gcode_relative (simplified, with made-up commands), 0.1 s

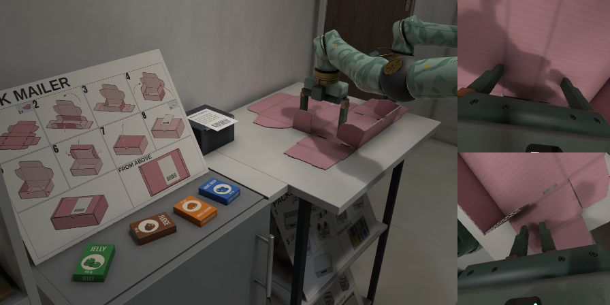R 516 -154 34, 4 19 -98, 93 -36 -3, 22. L 620 31 15, 0 0 -100, -100 2 0, 110. Base. Camera 72 1045 542, 58 -65 -49, -75 -66 -1

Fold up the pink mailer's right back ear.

T1 G91 G1 X9.3 Y-5.4 Z1.9 A-0.8 B0.6 C-6.4 S18.3
T2 G91 G1 X0.0 Y0.0 Z0.0 A0.0 B0.0 C0.0 S109.9
